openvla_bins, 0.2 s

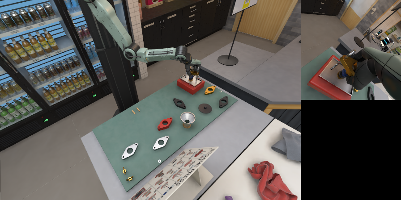R 314 -195 1124, 19 72 67, 77 -53 36, 15, tips 17 36 145, 31 77 149, 7 64 139, -13 51 67. Base. Camera 1685, -10 -69 -72

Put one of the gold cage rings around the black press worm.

128 129 129 128 128 128 1 124 111 134 129 136 131 128 128 126 128 128 128 128 128 128
